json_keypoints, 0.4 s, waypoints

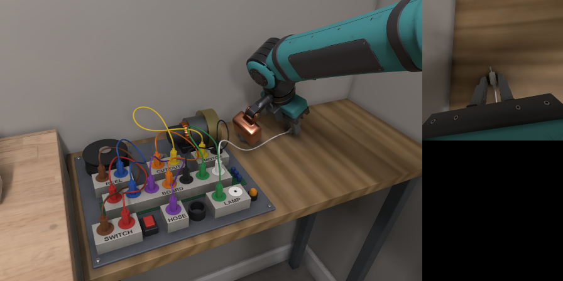R 719 48 13, 20 -46 -87, -91 -41 0, 24. Camera 52 408 461, 80 -18 -57, -18 -98 5
{"arm": {"points": [694.2, 102.5, 116.6, 738.4, 56.4, 12.7, 698.7, 38.7, 12.7]}}

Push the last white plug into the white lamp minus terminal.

{"arm": {"points": [694.5, 101.4, 113.2, 727.9, 50.6, 9.3, 709.7, 42.4, 9.3]}}
